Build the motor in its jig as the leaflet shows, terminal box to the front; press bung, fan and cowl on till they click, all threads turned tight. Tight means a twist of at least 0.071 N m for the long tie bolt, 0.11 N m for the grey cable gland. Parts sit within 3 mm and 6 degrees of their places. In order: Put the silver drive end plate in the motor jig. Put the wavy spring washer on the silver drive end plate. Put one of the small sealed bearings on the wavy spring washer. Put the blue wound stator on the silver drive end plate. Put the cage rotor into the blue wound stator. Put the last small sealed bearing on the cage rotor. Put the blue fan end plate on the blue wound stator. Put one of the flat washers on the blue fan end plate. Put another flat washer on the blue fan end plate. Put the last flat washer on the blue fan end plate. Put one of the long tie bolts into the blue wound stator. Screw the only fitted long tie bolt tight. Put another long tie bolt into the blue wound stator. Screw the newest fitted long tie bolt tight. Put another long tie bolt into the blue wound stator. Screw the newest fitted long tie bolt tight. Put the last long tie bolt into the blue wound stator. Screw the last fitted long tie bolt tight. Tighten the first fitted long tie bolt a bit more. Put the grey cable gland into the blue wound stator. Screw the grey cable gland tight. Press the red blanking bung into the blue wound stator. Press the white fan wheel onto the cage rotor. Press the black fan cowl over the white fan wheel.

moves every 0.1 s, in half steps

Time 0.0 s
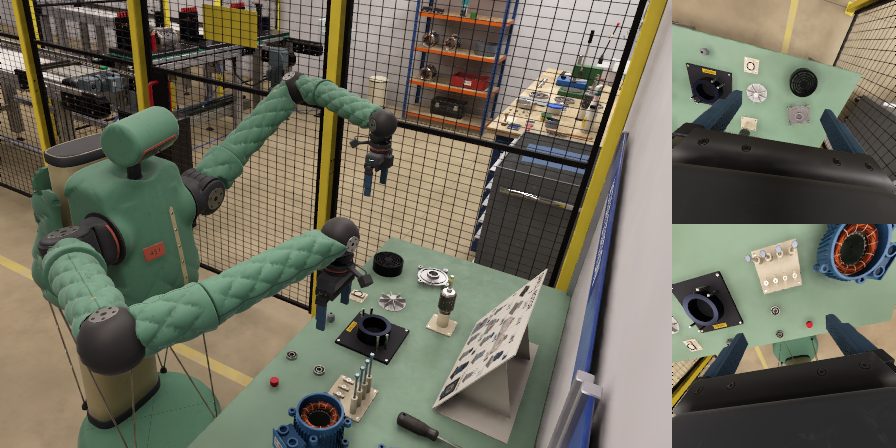C528 R510697501500600500452500412110e410656425 L542672636500600500548500588110e465619738

R496498499 L496496499
R496496499 L496494499
R498490499e509498505 L496490499e510488489
R498482499e509490505 L497482501e509482490
R496476499e510484503 L497474501e511474491
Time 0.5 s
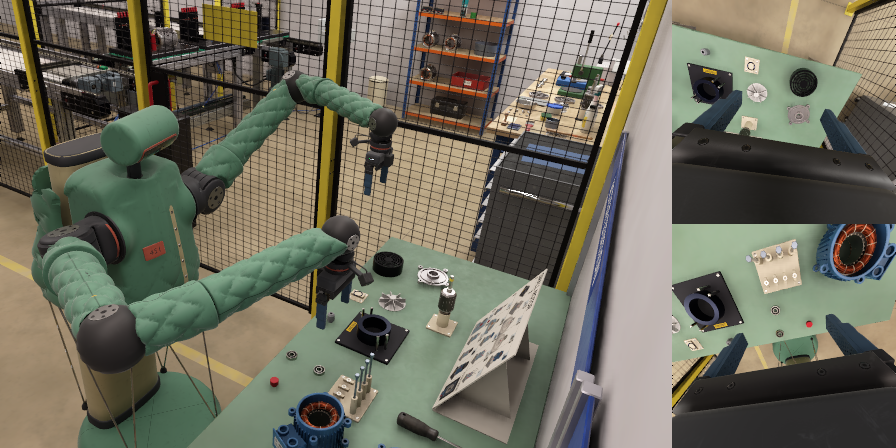C528 R511695501500600500452500412110e410655425 L542671636500600500548500588110e465618738

R496470499e510480503 L496470501e512468489
R498464499e509472505 L496464499e510460489
R498458499e509466505 L496456499e510456489
R496450499e509462505 L496448499e510452489
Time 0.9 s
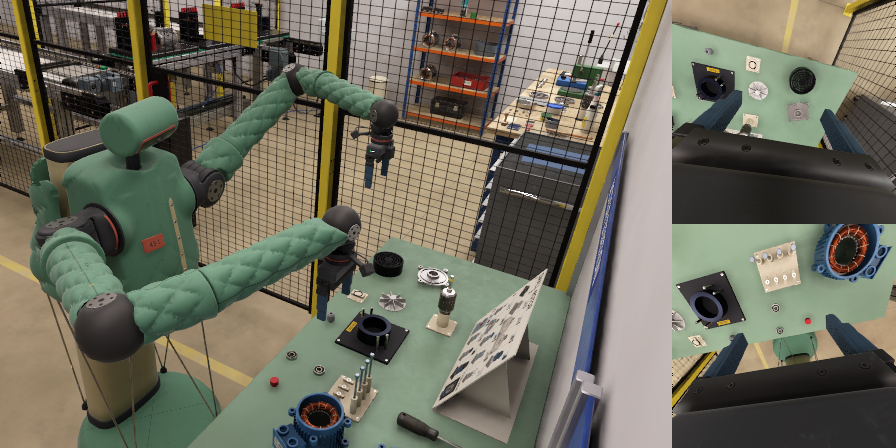C528 R511688501500600500452500412110e410648425 L542664636500600500548500588110e465611738

R496444501e509458505 L496444499e508448488
R496450501e509462505 L496448499e511450487
R498450499e511462506 L496450499e510450489
R498452499e509462505 L496454499e510452489
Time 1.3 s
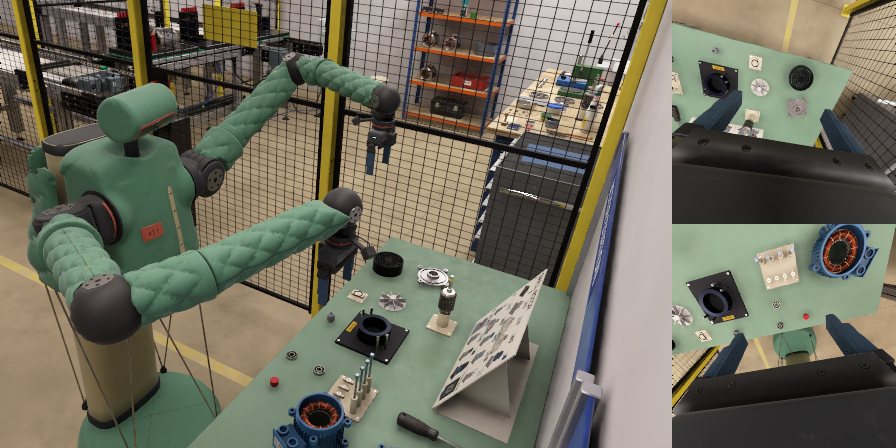C528 R511678501500600500452500412110e410638425 L542653636500600500548500588110e465601737

R496456499e509464505 L498456499e510454489
R496458499e509466505 L496456501e510454489
R496460499e510468503 L496458501e512456489
R496454499e509462505 L496454499e512454489
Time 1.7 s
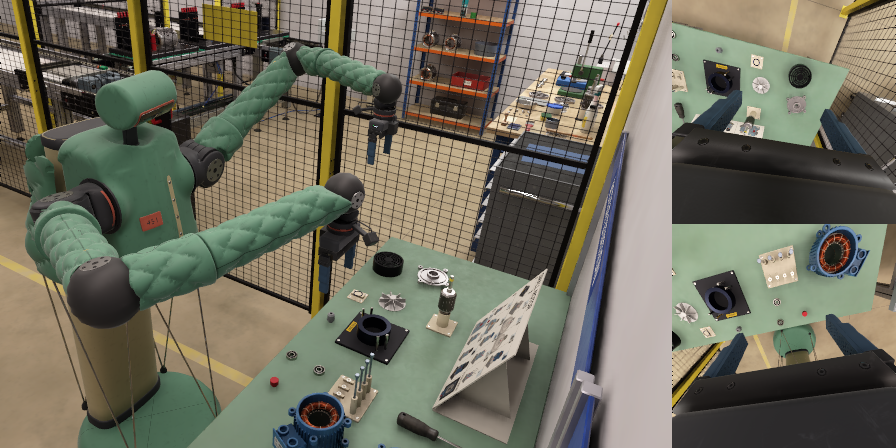C528 R511669501500600500452500412110e410630425 L542644636500600500548500588110e465593738

R496456499e509464505 L496456499e512454489
R496454499e511464506 L496454499e510452489
R496456499e511464506 L496454499e510452489
R496458499e511464506 L496456499e512454489
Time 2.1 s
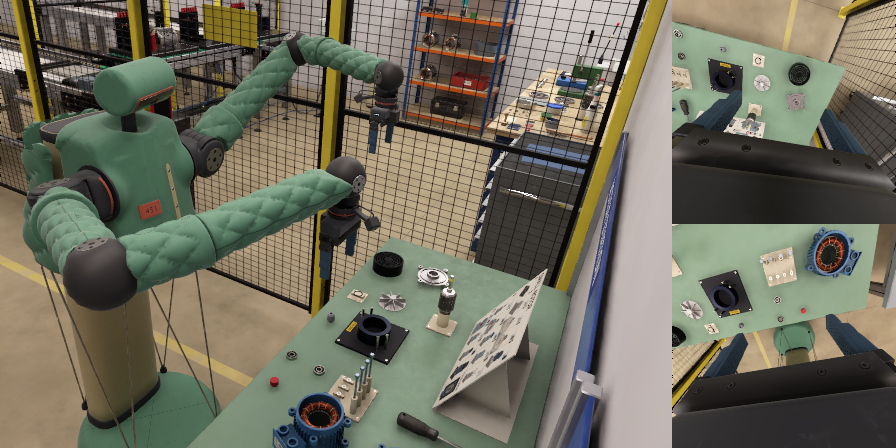C528 R511660501500600500452500412110e410621425 L542635636500600500548500588110e465584737

R497454501e511464506 L496454501e512452489
R497452501e511460506 L496452501e512450489
R496452499e511460506 L496452499e511450487
R496454499e509464505 L496454499e511452487
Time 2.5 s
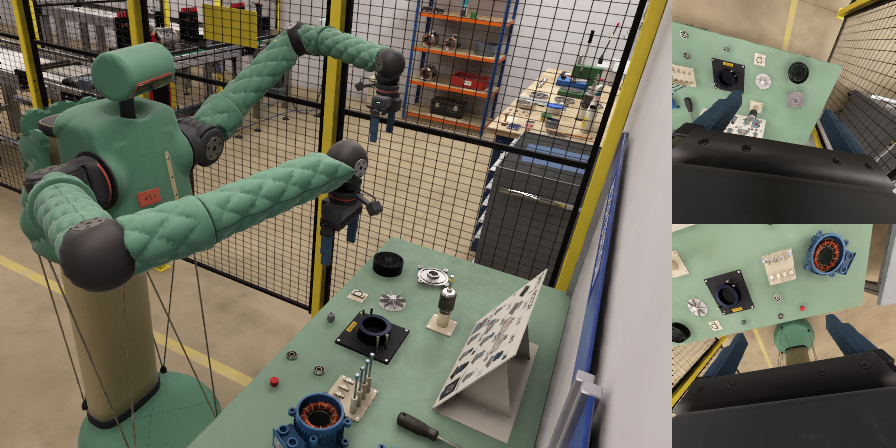C528 R511651502500600500452500412110e410611425 L542627636500600500548500588110e465575738

R496454499e511464506 L496452499e511452487
R496458499e511466506 L496456499e512454489
R496458499e511464506 L496456499e512454489
R496456499e511464506 L496456501e512452489
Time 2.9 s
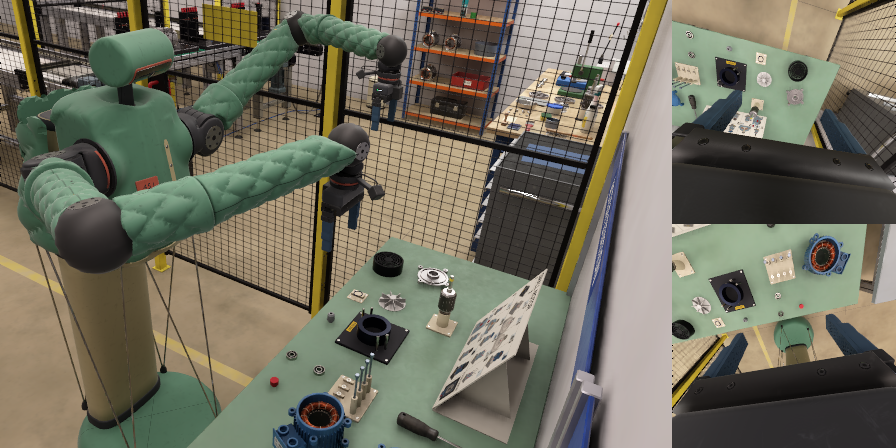C528 R511642501500600500452500412110e410603425 L542618636500600500548500588110e465566738

R496454499e511464506 L496454501e511452487
R496454499e511464506 L496454499e511452487
R496456499e511464506 L496454499e513452487
R496456499e511464506 L496456499e513452487
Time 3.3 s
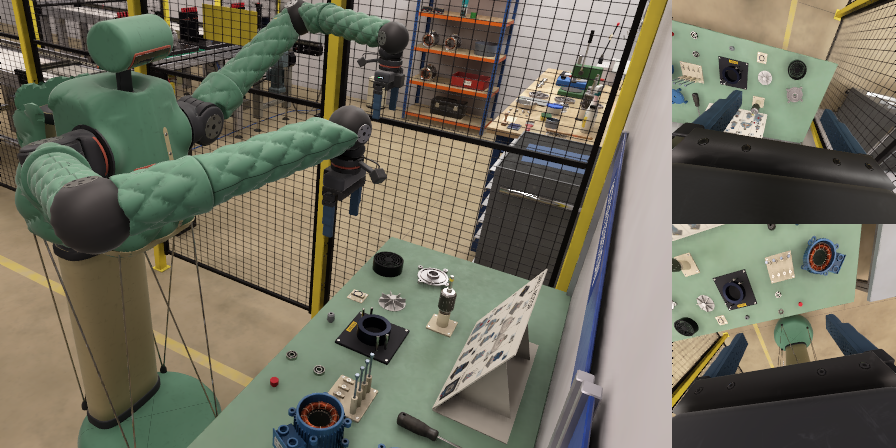C528 R511633501500600500452500412110e410594425 L542609636500600500548500588110e465557738

R496456499e511464506 L496456499e513452487
R496456501e511464506 L496456501e513454487
R496456501e513464506 L496454501e513454487
R498456499e513464506 L496454499e513452487
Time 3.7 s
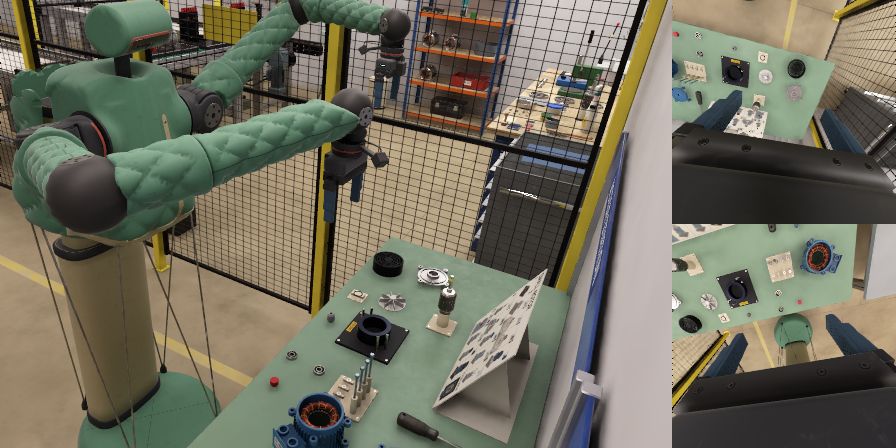C528 R511624502500600500452500412110e410585425 L542600636500600500548500588110e465548738

R496454499e511464506 L494452498e513450487
R496454499e511462506 L494452498e511450487
R496454499e511464506 L496454499e511452487
R496458499e513466506 L496458501e513454487
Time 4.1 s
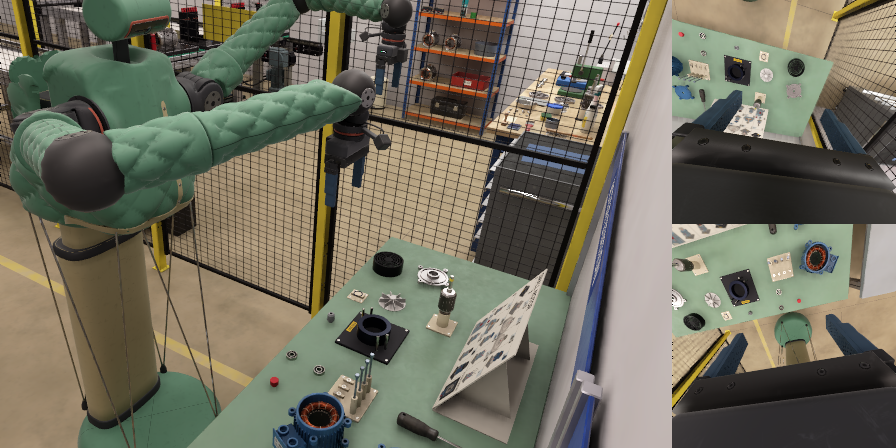C528 R511615501500600500452500412110e410576425 L542591636500600500548500588110e465539738

R496456499e513464506 L496454501e513452487
R496456499e511464506 L496454499e513450487
R496456499e511464506 L496454499e513450485
R496460499e511466506 L494460498e513454487
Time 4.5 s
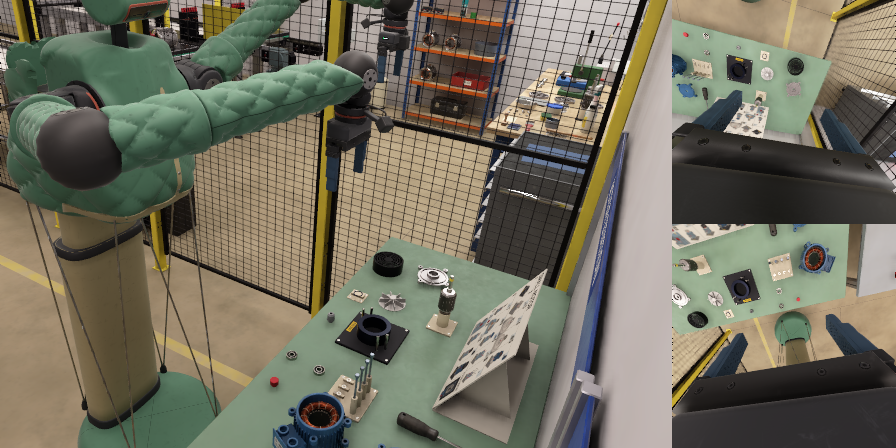C528 R511607501500600500452500412110e410567425 L542582636500600500548500588110e465530738

R496468501e513470506 L494468500e514458488
R496474501e513478504 L496472501e514464488
R496482499e511488506 L496480499e514474488
R496488499 L496488499
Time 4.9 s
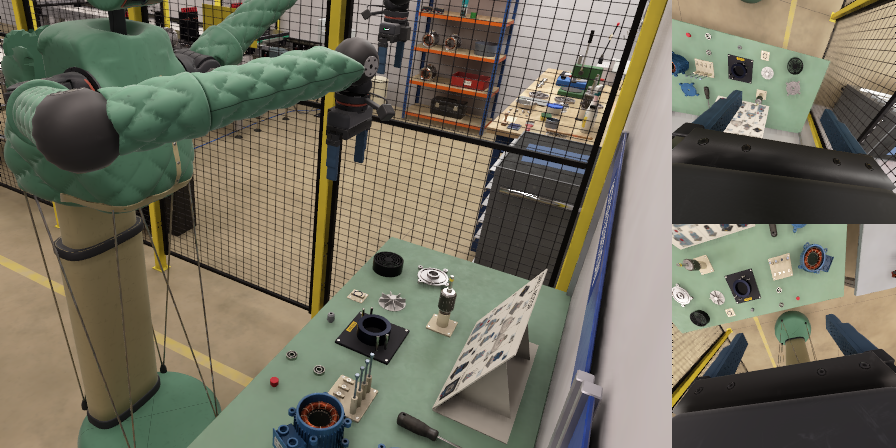C528 R511602502500600500452500412110e410561425 L542577636500600500548500588110e465524738

hold
hold
R496496499
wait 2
L494496500
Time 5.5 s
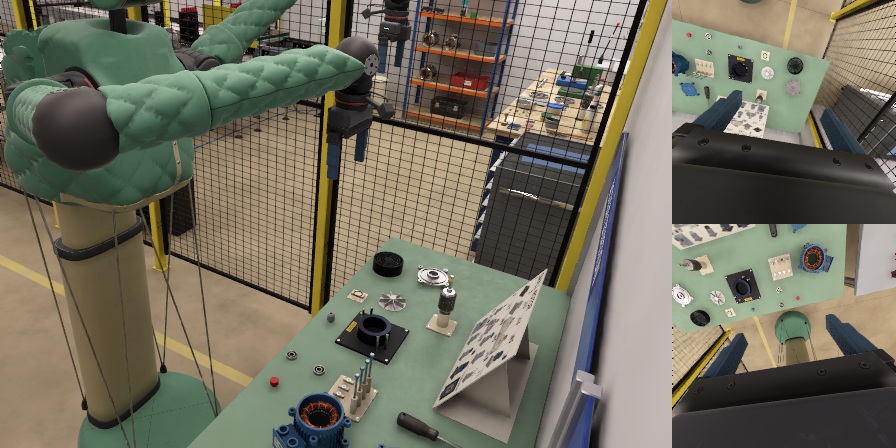C528 R511601502500600500452500412110e410561425 L542577636500600500548500588110e465524738

L494502500499500502500
L492514504501498504500
L489528507499496508500
L485542508500496513500
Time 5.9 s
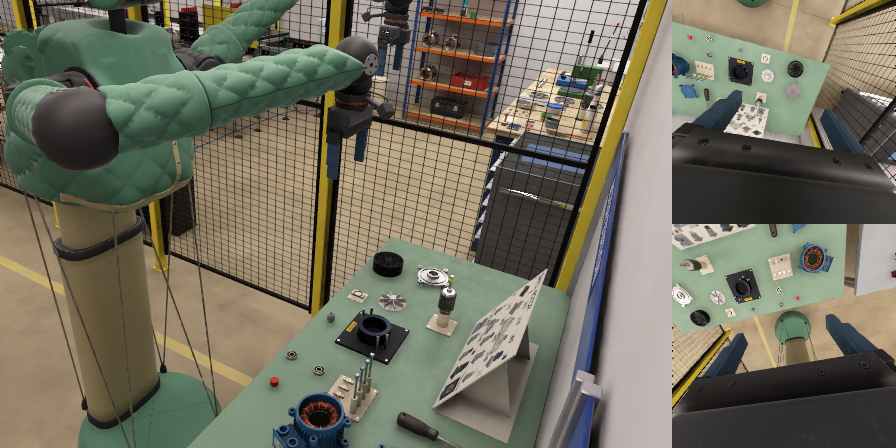C528 R511601501500600500452500412110e410561425 L541580637497600500547502588110e466526739

L480554510499494516500
L475564513500494521500
L470572514499492523500
L467582517498492527500
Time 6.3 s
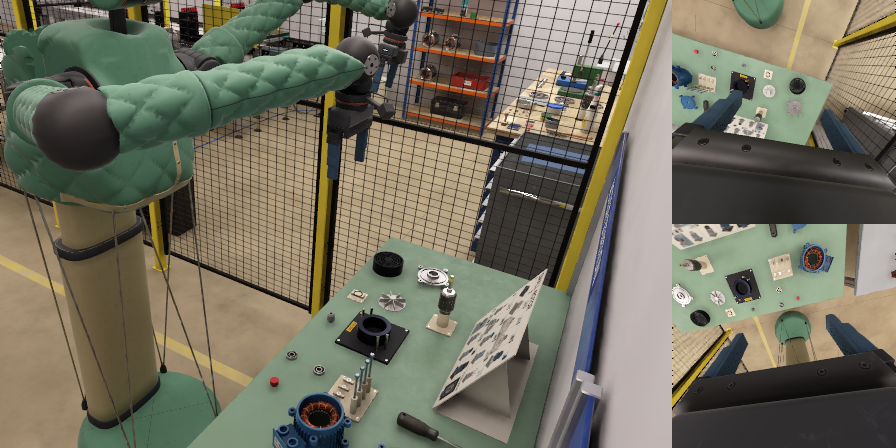C528 R511601502500600500452500412110e410561425 L537594639483598499542509590110e469533741

L460590519499490529500e532550504
L456596519500490532500e532556506
L451600520500490534500
L445606522499488535500
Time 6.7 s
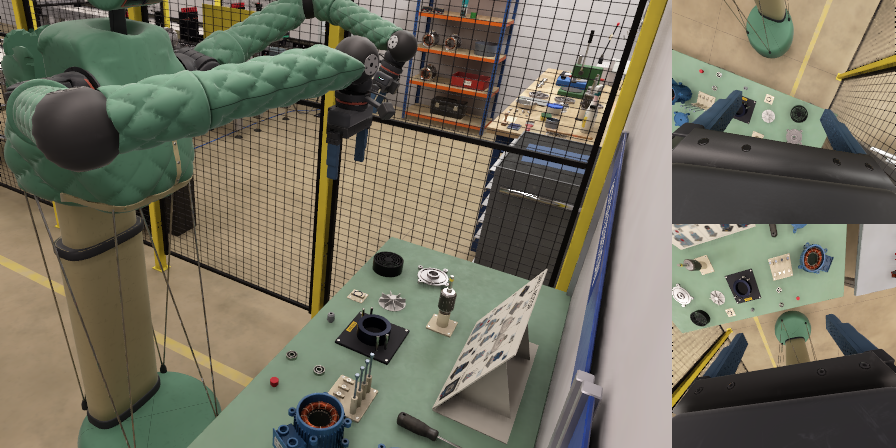C528 R511601502500600500452500412110e410561425 L529616643460592496532518593110e473546745

L438604522498488537500e524566510
L429608523498488539500e522574511
L423606523500488540500e515574513
L418608526500488540500
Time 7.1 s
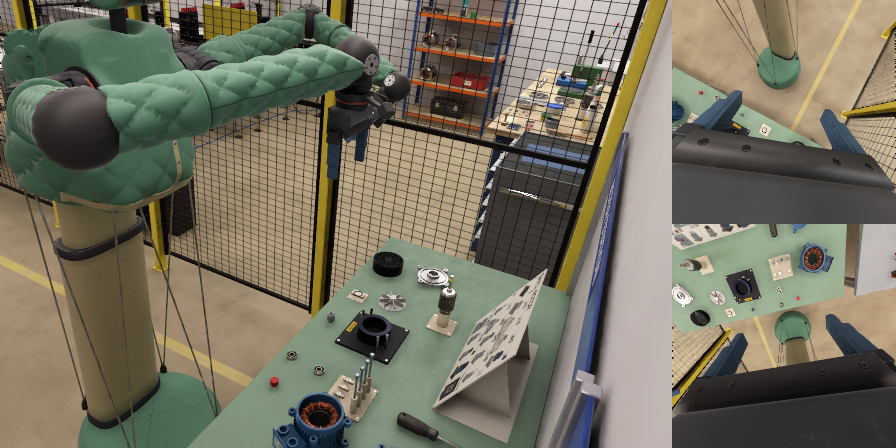C528 R511601502500600500452500412110e410561425 L516639648437577490517526595110e474565751

L418606526500488540500
L428600527497488535500
L436600530497488528500e503550505
L443604532496488524500e498552508
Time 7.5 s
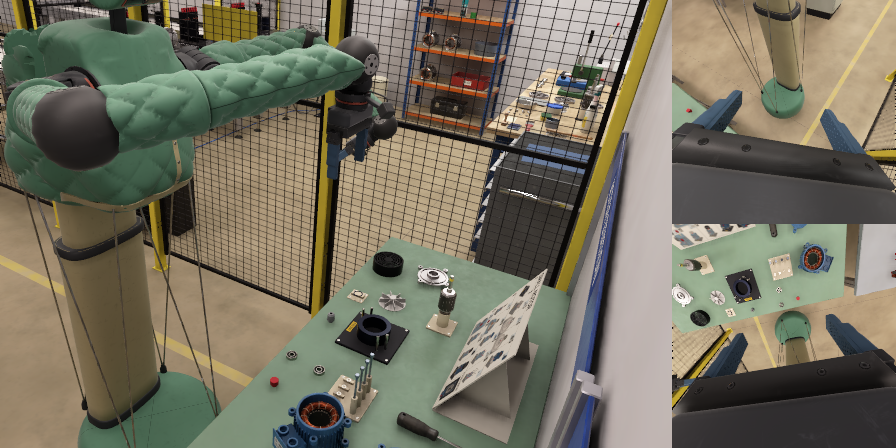C528 R511601502500600500452500412110e410561425 L501662653420558483502530595110e472581755

L446606537496488520500
L444612537496486520500
L438608537496486518500e454626525
L404626551501486523500e417654536
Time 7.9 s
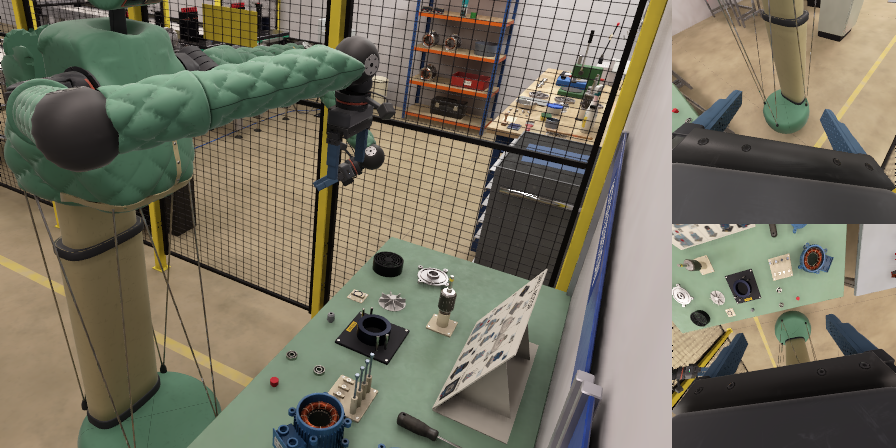C528 R511601501500600500452500412110e410561425 L492687658415545473488533594110e469596757

L415610542498486518500
L418604532495484515500
L415596527497484516500e428600514
L403600527498486518500e420602512
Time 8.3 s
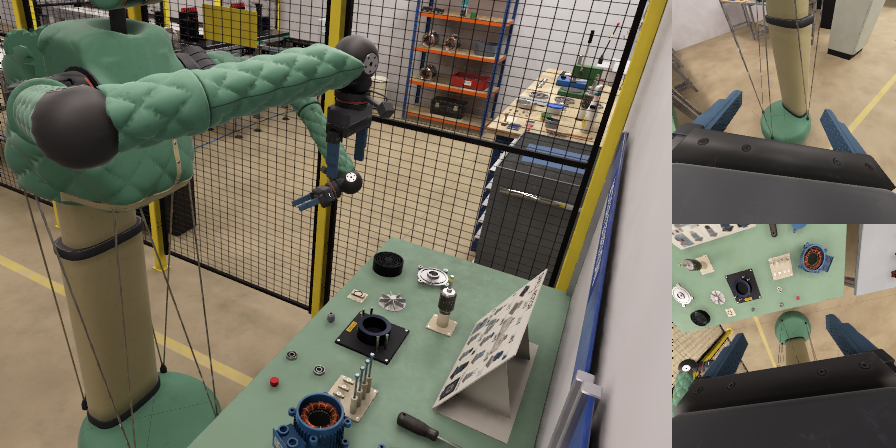C528 R510601502500600500452500412110e410561425 L474710666413532463473532591110e452619763

L396598527499486516500e417594509
L395590525501488517500e420582506
L392580522501488517500e421572504
L386578520501488517500e415568502
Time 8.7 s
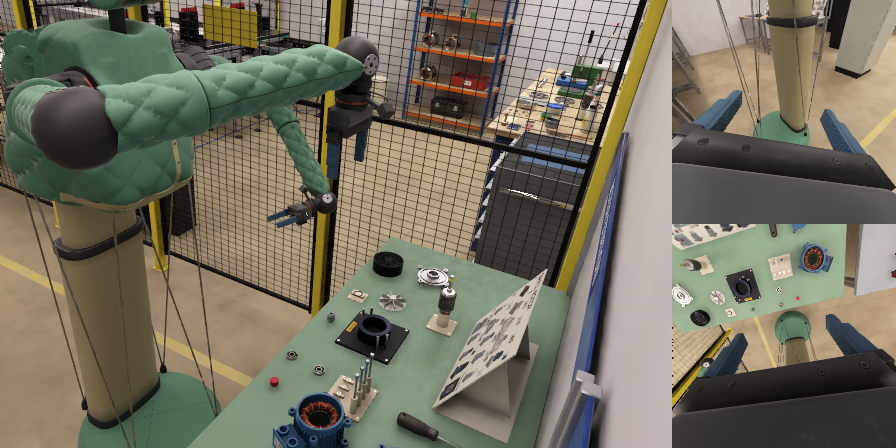C528 R511601501500600500452500412110e410561425 L453730671413520454460528587110e435635765

L384570519501488515500e418558501
L388562516501490515500e423550498
L391556513501490515500e425544497
L391550511502490513500e426538495
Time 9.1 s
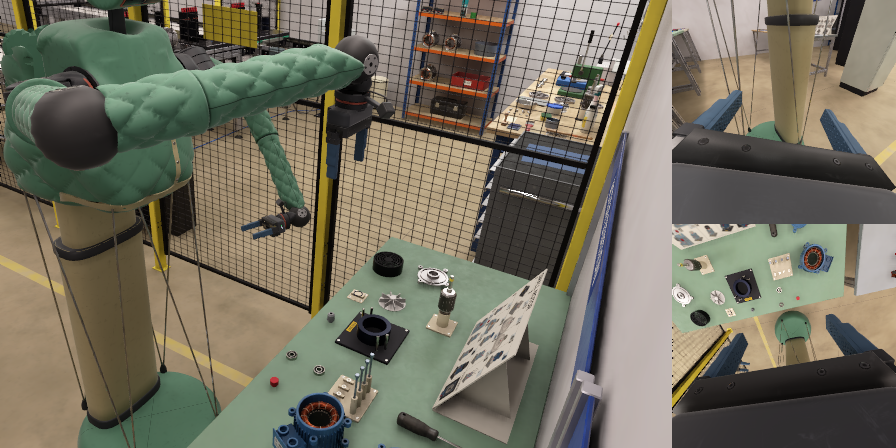C528 R510601502500600500452500412110e410561425 L430744675416510447450522584110e418645766

L394544510502490513500e428532496
L401536506501492511500e435528494
L406530505501492511500e439524493
L411524503501494511500e443518494
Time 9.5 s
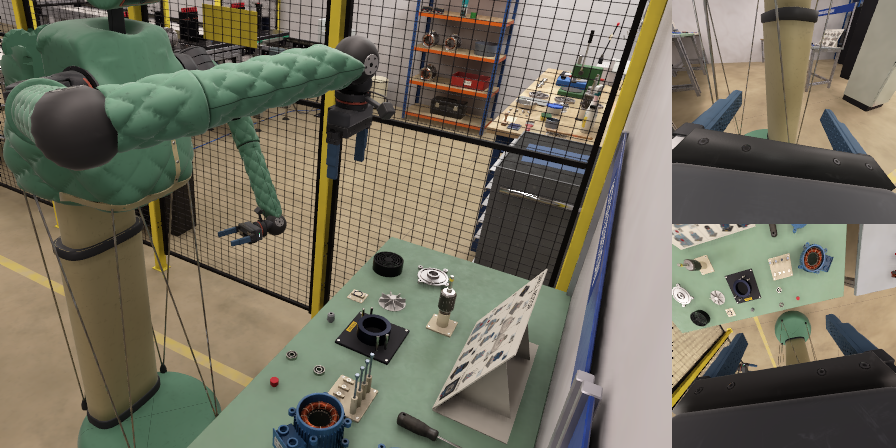C528 R511601502500600500452500412110e410561425 L408753676419503441442517580110e402650765

L423520503501494509500e450518492
L432516501502496507500e456514494
L439512501502496507500
L448510500500496506500
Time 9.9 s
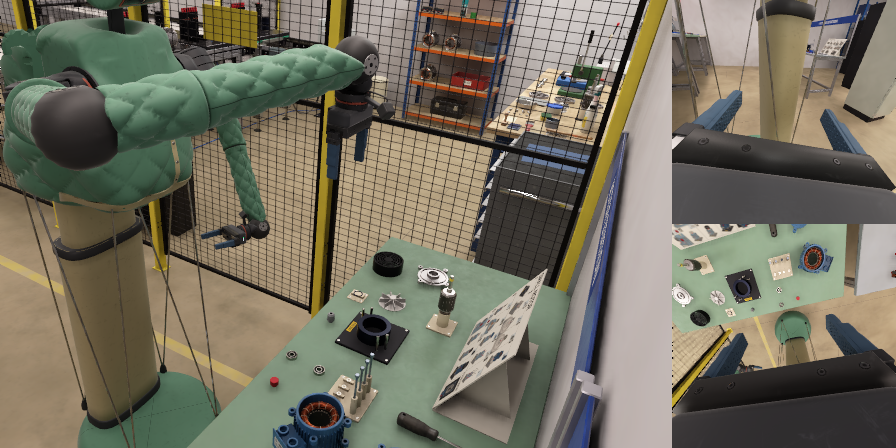C528 R511601502500600500452500412110e411561425 L394757677421498438439513578110e392653764

L458506499
L469504498501498503500
L479502500
hold
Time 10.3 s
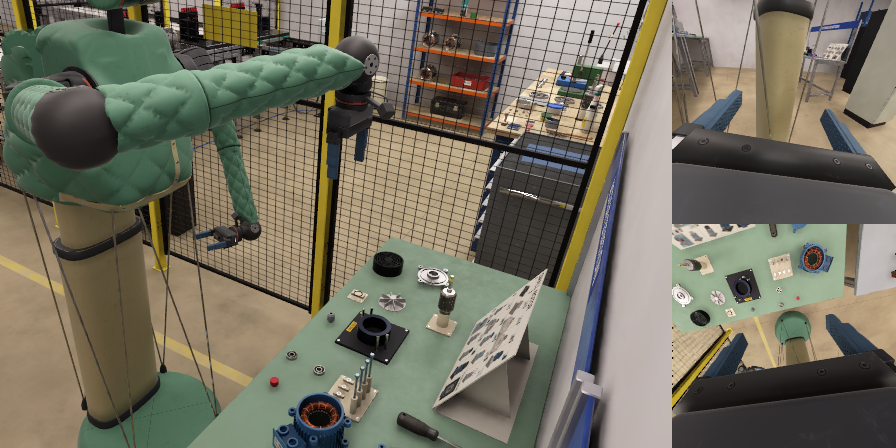C528 R511601502500600500452500412110e411561425 L387758677423497437437511577110e388653763

L496498499500500500500
L498498499
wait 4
L496496499
hold
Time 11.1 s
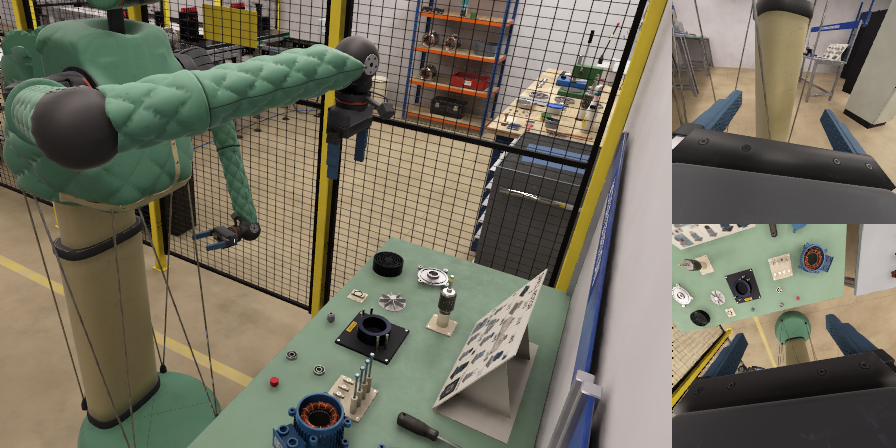C528 R511601502500600500452500412110e411561425 L387758677423496437437511577110e388653763

hold
hold
B501502503
B505509510
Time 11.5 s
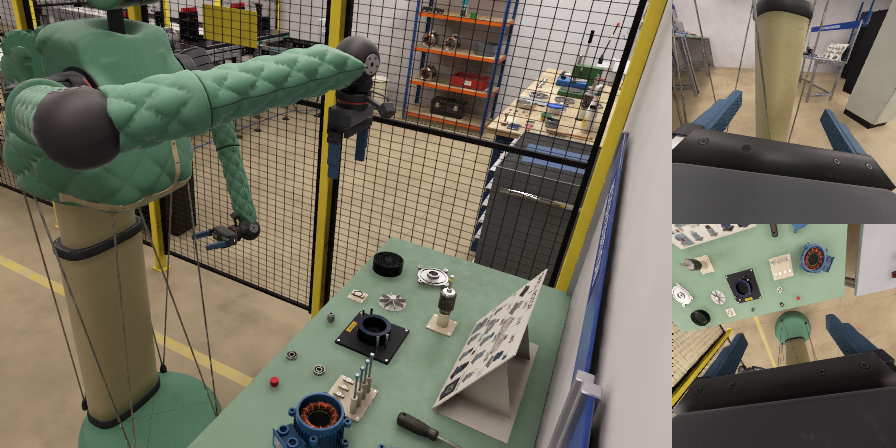C528 R511601503500600500453500412110e411561426 L387758677423497436436511576110e388653764

B511519521
B516529532
B519537541
B522543547
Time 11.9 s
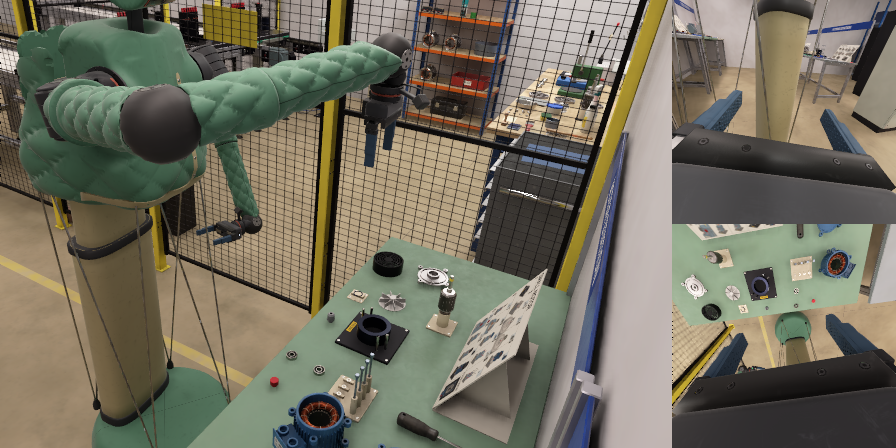C528 R533602527500600500462500407110e437561439 L391758688430497429429510570110e384653773

B525548553
B525547553
B524547553
B523545549
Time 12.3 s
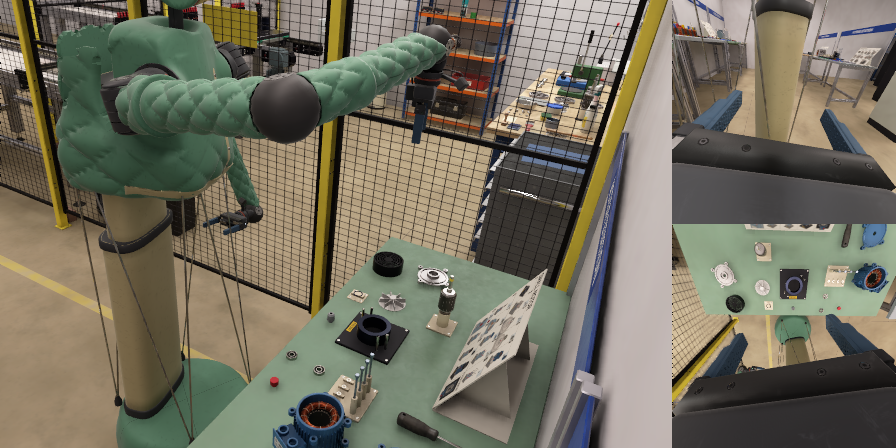C528 R560601570500600500477500403110e478561466 L395758707441496419419511558110e375653789

B520538542
B516529533
B511520523
B505510511
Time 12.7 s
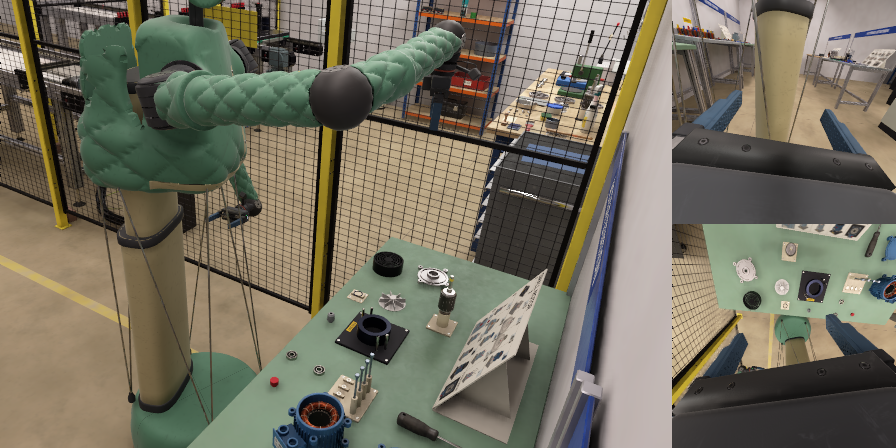C528 R572601595500600499485499401110e501561486 L396758717449496414415511551110e368653798

hold
hold
hold
hold
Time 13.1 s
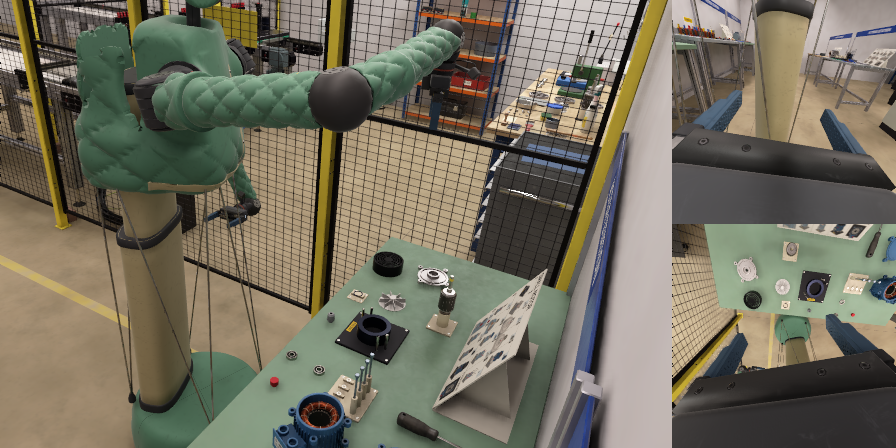C528 R571601593500600500485500401110e503561488 L395758716449497414414511551110e367653799

hold
hold
hold
hold
